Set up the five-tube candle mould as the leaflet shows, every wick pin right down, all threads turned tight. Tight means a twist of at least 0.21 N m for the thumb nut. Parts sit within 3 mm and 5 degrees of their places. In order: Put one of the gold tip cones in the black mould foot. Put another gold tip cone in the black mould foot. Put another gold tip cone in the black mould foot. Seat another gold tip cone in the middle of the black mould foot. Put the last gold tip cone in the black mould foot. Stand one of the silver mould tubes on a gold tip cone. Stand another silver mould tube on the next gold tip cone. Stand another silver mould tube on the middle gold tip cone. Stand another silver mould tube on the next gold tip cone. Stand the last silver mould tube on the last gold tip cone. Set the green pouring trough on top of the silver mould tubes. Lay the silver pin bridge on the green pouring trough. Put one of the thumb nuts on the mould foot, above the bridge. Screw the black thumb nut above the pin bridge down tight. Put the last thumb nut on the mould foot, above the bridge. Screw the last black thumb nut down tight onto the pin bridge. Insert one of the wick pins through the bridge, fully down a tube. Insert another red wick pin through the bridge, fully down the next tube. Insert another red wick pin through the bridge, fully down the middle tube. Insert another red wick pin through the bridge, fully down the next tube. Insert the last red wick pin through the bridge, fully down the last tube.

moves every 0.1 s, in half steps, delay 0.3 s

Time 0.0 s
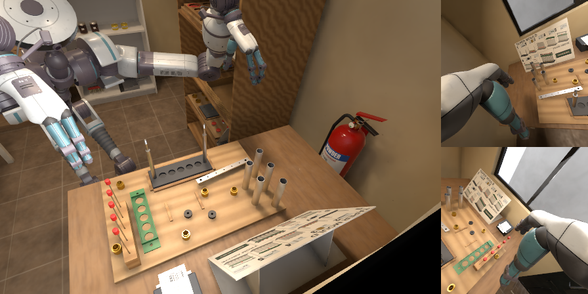C545 R415598348500600500573501432119t521486652i530630654m506630655e300589324 L524604451500600500427500568119t521514652i530370654m506370654e492642534

hold
L504498488500502500500e501490498
L509496469501504498500e504474495
L517492445503506500500e506460489
L523490424503508500500e507442480
L527490412503508500500e507432475
L527490409504508498500e506440459
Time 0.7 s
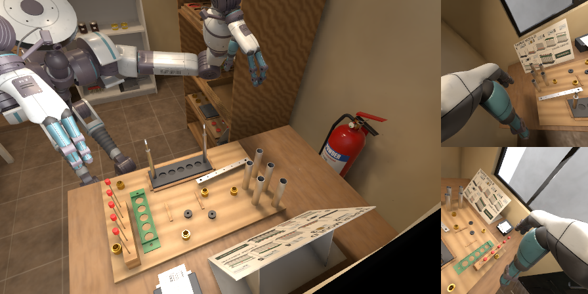C545 R415598348499600500573501432119t521486652i530630654m506630655e300589324 L525603447501600501428500570119t521514652i530370654m506370654e492639533

L527488409502510497500
L528488408502510497500
L529490406501510498500
L528492408502510497500
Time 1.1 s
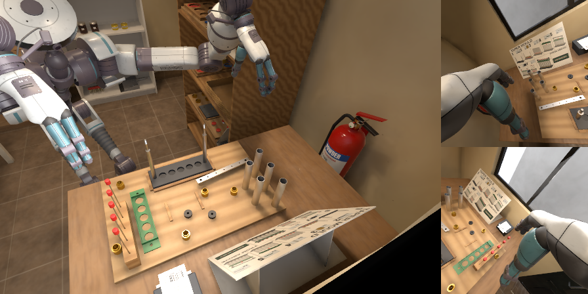C545 R415598348499600500573501432119t521486652i530630654m506630655e300589324 L530601429500600505433497574119t521514652i530370654m506370654e494626526

L524492423502508497500
L517492442502506497500
L508494466
L505498486
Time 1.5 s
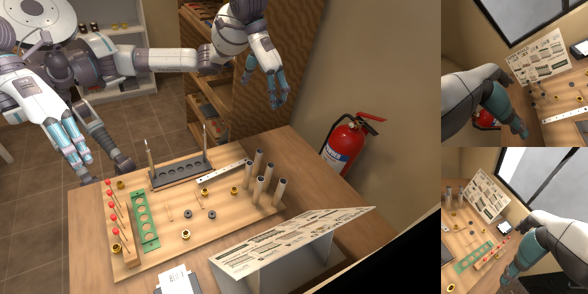C545 R415598348499600500573501432119t521486652i530630654m506630655e300589324 L537599410501600507438495579119t521514652i530370654m506370654e494620508

hold
hold
hold
R500498500 L498496499
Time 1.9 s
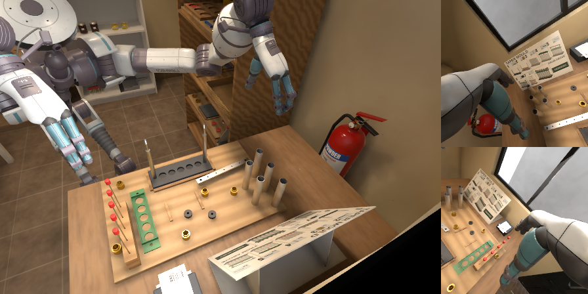C545 R415598348499600500573501432119t521486652i530630654m506630655e300589324 L538598404502600508440495580119t521514652i530370654m506370654e493617499

R500490500e511508496 L498488499e498494499
R499480502e518510493 L499478502e496490492
R499472502e519502495 L499470502e496484489
R499464502e518494496 L499464502e494478488
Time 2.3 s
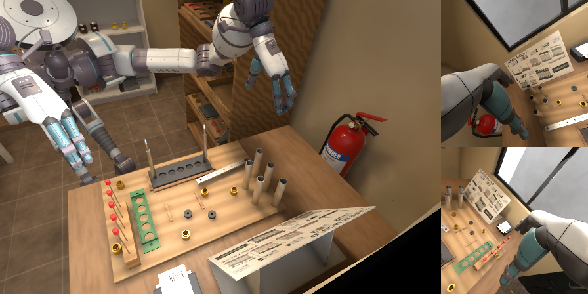C545 R415598348499600500573501432119t521486652i530630654m506630655e300589324 L538597404503600508440495580119t521514652i530370654m506370654e493617500

R499456502e518488499 L497456500e491468486
R500452500e517482501 L498452499498500499500e493464487
R500460500e513480500 L500460500e494470491
R500462500e509476502 L502462501e493466492
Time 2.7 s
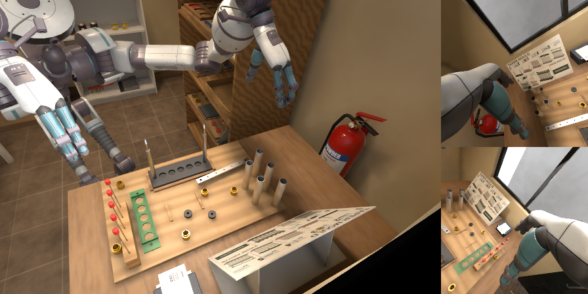C545 R415591349500600500573500432119t521486652i530630654m506630655e304590323 L538590404503600508440495580119t521514652i530370654m506370654e492614497

R500462500e506474502 L500460500e493462492
R500462500e506476502 L500462500e493464492
R500464500498500499500e506476502 L498462499e495466494
R500468500e506478502 L500466500e494468495
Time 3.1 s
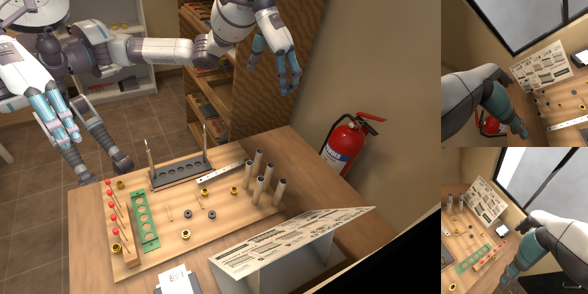C545 R415581349500600500573500432119t521486652i530630654m506630655e306585323 L538581404503600507440496580119t521514652i530370654m506370654e491606495

R500462500e506474502 L500462500e494464495
R500458500e506468502 L500460500e494462495
R499456502e505466504 L499456502e494458495
R499458502e505468504 L499456502e494460495
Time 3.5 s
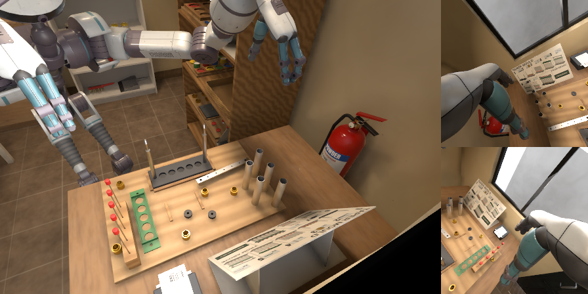C545 R415574349500600500573500432119t521486652i530630654m506630655e308580323 L538573404503600507440496580119t521514652i530370654m506370654e490599494

R499462502e505470504 L498460499e494464495
R500466500e505474504 L498466499e494466495
R500464500e502470504 L500462500e493464500
R500466500e499470504 L502466501498500499500e494466501
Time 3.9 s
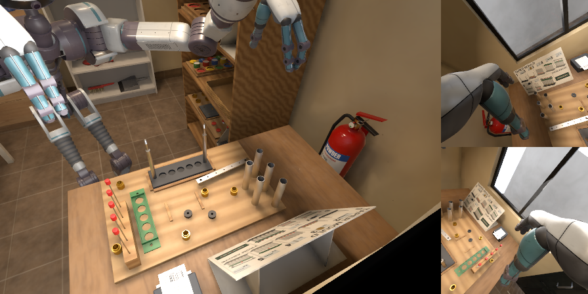C545 R415564349500600500573500432119t521486652i530630654m506630655e309573324 L538564405503600507440496580119t521514652i530370654m506370654e488590493

R499462502e502470504 L499462502e493464500
R499458502e501466506 L499458502e491458498
R499454502498500499500e500462507 L497450500e488452499
R499458502e498462509 L497458500e488454499
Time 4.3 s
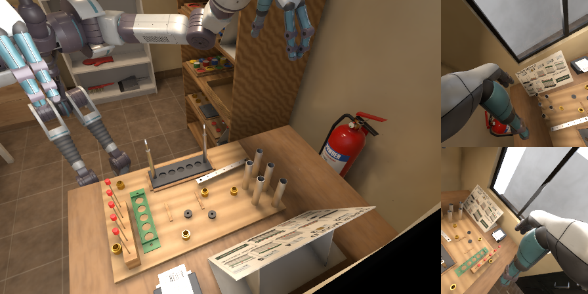C545 R415557349500600500573500432119t521486652i530630654m506630655e310567325 L538556405503600507440497580119t521514652i530370654m506370654e487583492

R500454500e498460509 L499452502e486450499
R500452500e497458510 L500450503e486448499
R499460502e496464509 L499458502e486454502
R499462502e497468510 L500466500e484460501
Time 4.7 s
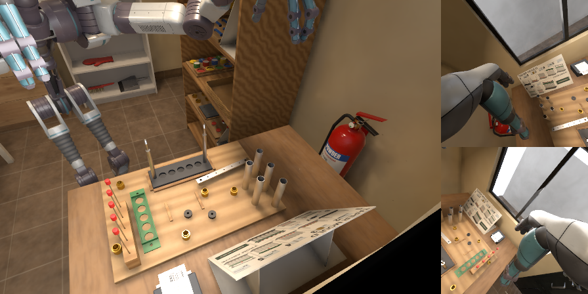C545 R414547349501600499573499432119t521486652i530630654m506630655e310559326 L537546405503600506440497580119t521514652i530370654m506370654e485573492

R500460500e495464514 L500460500500500497500e482456501
R500458500e493460515 L498456499e477448500
R499462502e494464518 L498460499e476448499
R500466500e495468519 L500466500e472450497
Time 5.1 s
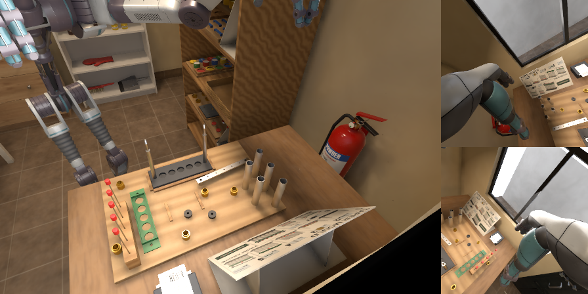C545 R414538349501600499573499432119t521486652i530630654m506630655e309551329 L537537405503600506440497580119t521514652i530370654m506370654e482563491

R502474497e491472521 L503476500502500501500e468454498
R504484495502500501500e491480521 L504488495e468460498
R505498494e501496516 L505500494502500501500e476478495
R506510495502500501500e511512506 L508514493e489500491
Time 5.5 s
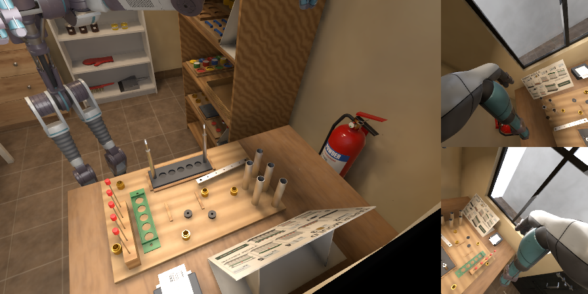C545 R414530349501600499573499432119t521486652i530630654m506630655e308543332 L537529405504600507440497580119t521514652i530370654m506370654e476552491

R506510495e511514499 L506514495
R504498498 L504498498500500500500
hold
hold
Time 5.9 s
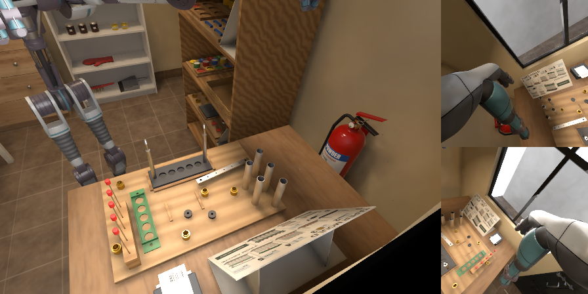C545 R415531348499600501573501432119t521486652i530630654m506630655e308542336 L538531404502600508440495580119t521514652i530370654m506370654e471547490

L494492505
B500502498
B502505495
B504510491
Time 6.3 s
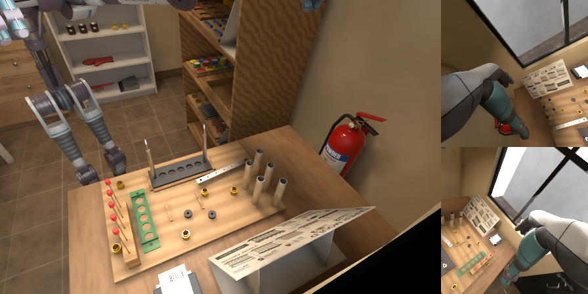C545 R416530348500600500573500432119t521486652i530630654m506630655e309542335 L539530404502600508440495580119t521514652i530370654m506370654e472547489

B506515488
B507520484
B509524480
B510527476
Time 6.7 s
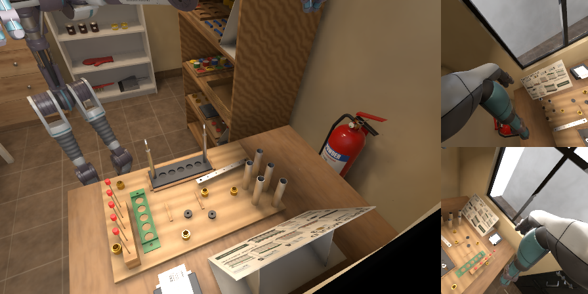C545 R415530347500600500572500431119t521486652i530630654m506630655e309543337 L539530401503600508441495581119t521514652i530370654m506370654e473547488

B511530474
B512532472
B514534470
B514536468
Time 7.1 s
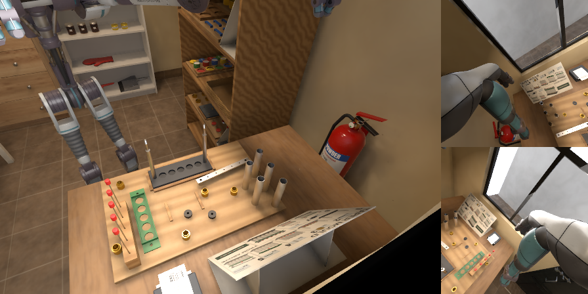C545 R416530347500600500568500426119t521486652i530630654m506630655e309542342 L543530393503600507446495584119t521514652i530370654m506370654e482547484

B515538467
B515538467
B515538467
B514537468
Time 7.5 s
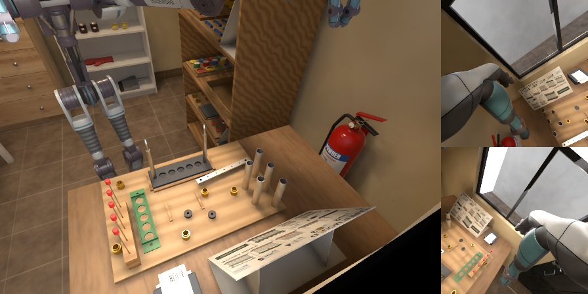C545 R417530345500600500561500420119t521486652i530630654m506630655e310542350 L548530379504600507454495589119t521514652i530370654m506370654e495547476

B513536469
B513534470
B512532472
B511529475
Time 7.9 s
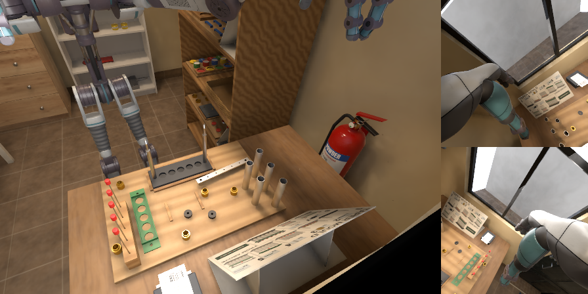C545 R419530344500600500553500415119t521486652i530630654m506630655e312542359 L552530365504600507463495593119t521514652i530370654m506370654e508547466

B510525478
B508521481
B506518485
B505514489
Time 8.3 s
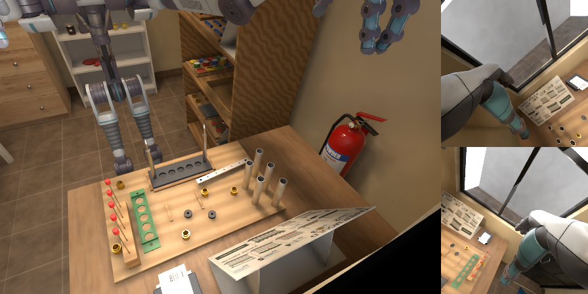C545 R419530343500600500546500411119t521486652i530630654m506630655e314542366 L554530353505600507471495595119t521514652i530370654m506370654e519547457

B504509493
B502504496
hold
hold
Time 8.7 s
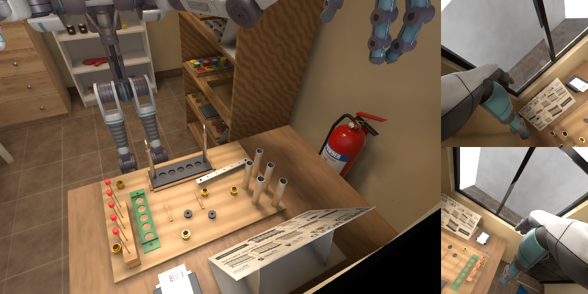C545 R420530342500600500542500409119t521486652i530630654m506630655e316542370 L555530347505600506475495597119t521514652i530370654m506370654e524547452

hold
hold
hold
hold
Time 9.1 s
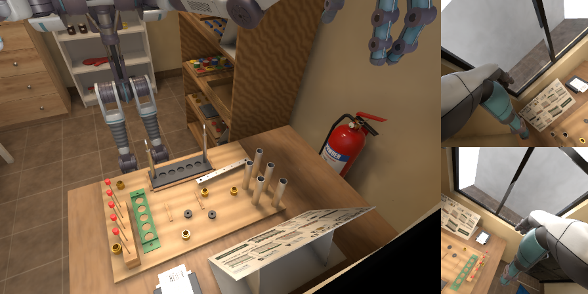C545 R419530342500600500542500409119t521486652i530630654m506630655e316542371 L554530346505600506475495597119t521514652i530370654m506370654e525547451

hold
hold
hold
hold
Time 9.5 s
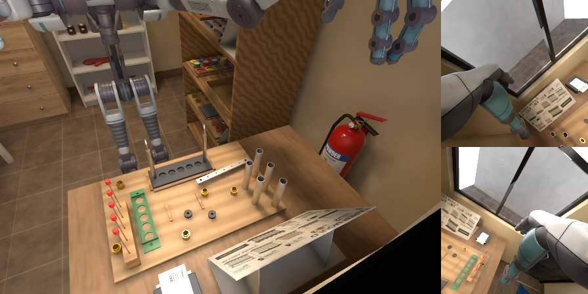C545 R419530342500600500542500409119t521486652i530630654m506630655e316542371 L555530346505600506475495597119t521514652i530370654m506370654e525547451

hold
Ri498500500m500484500
Ri495500500m500452488
Ri493500499m502431459
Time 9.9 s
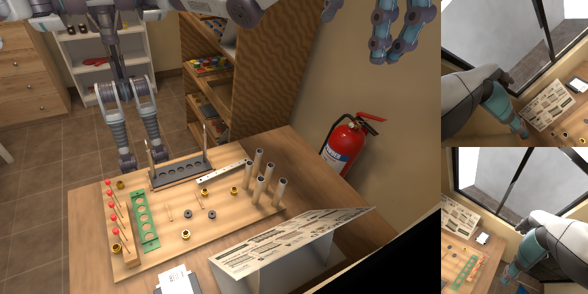C545 R419530342500600500542500409119t521486652i530630654m506630655e316542371 L554530346505600506475495597119t521514652i530370654m506370654e525547451

Ri494500499m503445442
Rm503474453
hold
hold
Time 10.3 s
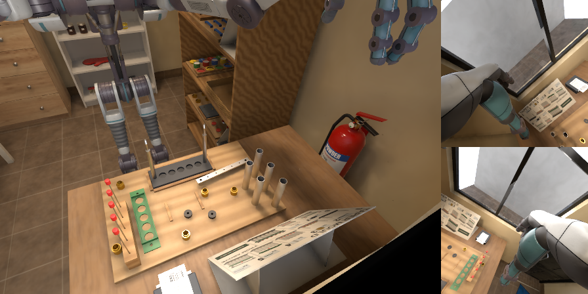C545 R419530342500600500542500409092t521486652i524629653m506568628e316542371 L554530346505600506475495597119t521514652i530370654m506370654e525547451

hold
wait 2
L500500500
hold
hold
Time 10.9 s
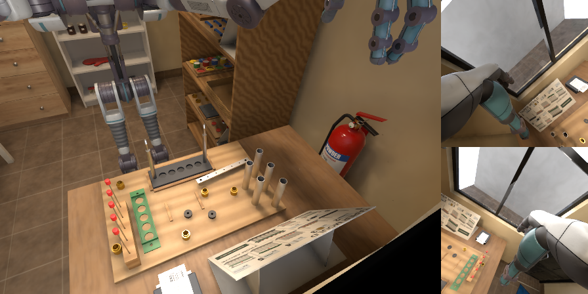C545 R419530342500600500542500409085t521486652i522629653m509555593e316542371 L554530346505600506475495597119t521514652i530370654m506370654e525547451

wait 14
R514518505501494498500t500501500i500492502e490500503 L506502505500500503500t500499500i500501500m500501500
R527538511501488496500t500504501i500488502e483502502 L513506510499500504500t500496501i500504501m500505500
R545562517503482492500t500508501i500486501e488524499 L520510513500500507500t500492501i500507501m500508500
R557578521506478492500t500510501i500488500 L526514515500502510500t500490501i500510501m500510500
R564584521506476492500t500511500i500490500 L535510517500502513500t500489500i500511500m500511500
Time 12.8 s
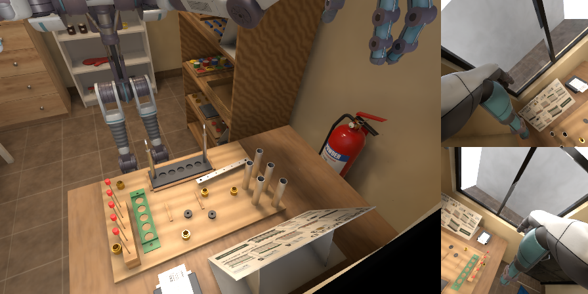C545 R421532342501600501544500410082t522487652i522625654m509554593e315542371 L555530347504600506475495597119t521513652i530372654m506370654e525547451

R567586524504476491500t500510500i500490500 L543516520501502516500t500490500i500510500m500511500
R566590525506476489500t500510500i500489500 L545520524502504517500t500490500i500510500m500511500
R565588527507476490500t500511500i500489500 L545518527499504517500t500489500i500510500m500511500
R565586524507476490500t500511500i500489500e528572499 L543516526499502517500t500489500i500511500m500511500
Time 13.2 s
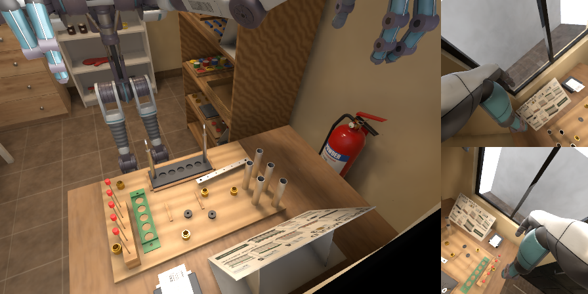C545 R433548347505600505558501418062t522500653i522609654m509554593e315550370 L561532350496600506477493597096t522500653i530384655m506383654e527548453

R567586524506478492500t500511500i500489500 L545520524501502518500t500489500i500510500m500511500
R567588524506478492500t500511500i500496500 L543520523501502518500t500490500i500510500m500511500
R566588523508478493500t500511500i500496500 L542522524502500517500t500490500i500511500m500511500
R566588523508478493500t500499500i499500500 L541522526501498516500t500491500i500505500m500505500
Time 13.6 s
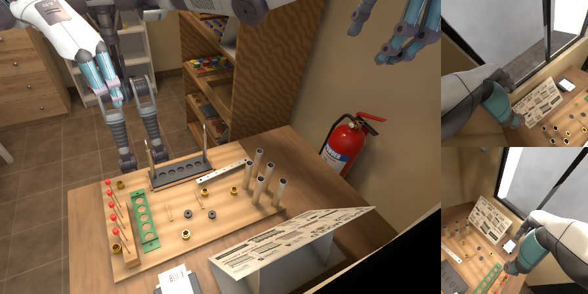C545 R447567353510599510571500430042t522512653i522595654m509554593e320564369 L570536356484598507480490597070t522487653i530397655m506397654e529546455

R567586524508478493500t500506499i501489499m500500498 L539518528499498517500t500498500i500505500m500505500
R566586525508478493500t499500500i500499500m500500499 L537520534499496517500t500498500
R568586527508478493500t500505500 L533520536499496517500i500503500m500501500
R567586524506478495500t500503500i500499500e546548510 L532522540501496516500t500488498i500509498m500504499
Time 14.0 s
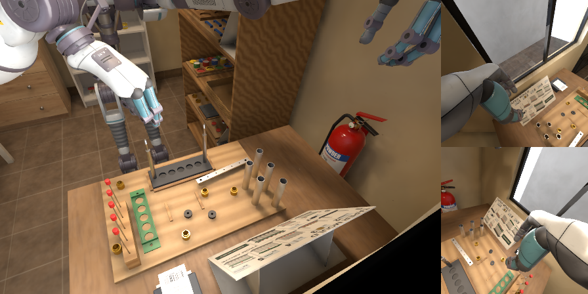C545 R461585358512598517582500442032t522520653i522591654m509554593e328577370 L578541361471595507482487597048t522476653i530408655m506408654e530542457

R570586524508480496500t501516497i502485497m500500498e549546512 L530522540501496516500t500498500i500501500m500501500
R570584524508480496500t500501500i500501500m500500501e555546514 L528522542501496516500
R570586524506480495500t500499501i499506501e557548518 L527520543499496514500m500498501
R569584525506480495500e558546519 L527518541500496513500i500498500m500499500
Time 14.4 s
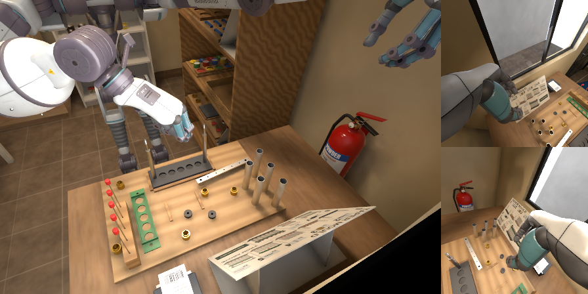C545 R476603363511596525590500457024t522526653i522587654m509554592e338589372 L584545369459591506481485597037t522470653i530415654m506412654e533541461

R571584526508482496500e564544521 L526516538500496510500
R571584526507482498500t500499500e569540525 L521514531500498507500
R570584524507482498500e571536529 L521512526499498504500
R567584524505482496500e569530528 L517506518
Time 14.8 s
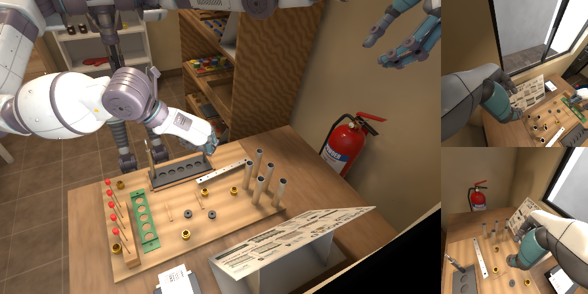C545 R491621369510594532596500471024t521527653i522589655m509554593e350598375 L590549377450586504480483596042t522473653i530411655m506411655e537545466

R563590526505484496500e565524527 L510506513502500501500
R554596521506486499500e562526530 L504504505502500501500
R546598515506486499500e563530536
R536606512504486498500
